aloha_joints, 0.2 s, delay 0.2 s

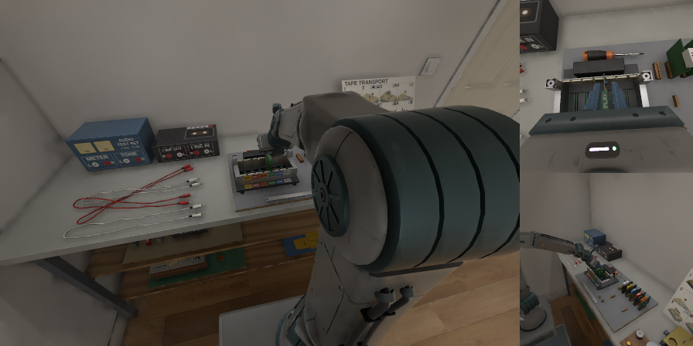R joints 58 -5 53 118 18 24 -20, 559 -9 131, 67 2 -75, 3 -100 1, 19. Torso joints 333. Base. Camera 6 135 504, 75 -15 -65, -19 -98 0
[1.015, -0.086, 0.925, 2.067, 0.320, 0.416, -0.347, 0.17, 0.333, 0.000, 0.000, 0.000]

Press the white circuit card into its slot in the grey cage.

[1.035, 0.084, 0.846, 1.912, 0.223, 0.471, -0.408, 0.22, 0.333, 0.000, 0.000, 0.000]
